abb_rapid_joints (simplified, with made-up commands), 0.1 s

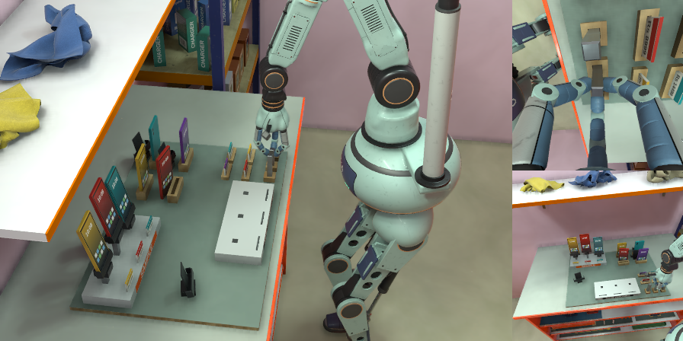R joints 3 14 140 1 21 45, 301 -18 72, 0 0 -100, 66 -75 0, 13, tips 0 -15 146, 11 7 147, -13 7 146. Torso joints 306. Base. Camera 514 1472 1231, -9 -77 -63, -99 11 0
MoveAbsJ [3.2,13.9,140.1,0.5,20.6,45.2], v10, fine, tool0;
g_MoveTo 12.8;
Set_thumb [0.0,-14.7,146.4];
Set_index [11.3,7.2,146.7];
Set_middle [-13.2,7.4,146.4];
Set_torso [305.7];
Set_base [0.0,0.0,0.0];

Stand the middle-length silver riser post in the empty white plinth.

MoveAbsJ [3.1,10.9,139.3,0.4,24.4,45.4], v150, fine, tool0;
g_MoveTo 0.0;
Set_thumb [0.0,-9.0,144.0];
Set_index [4.1,0.6,142.7];
Set_middle [-13.0,7.3,146.5];
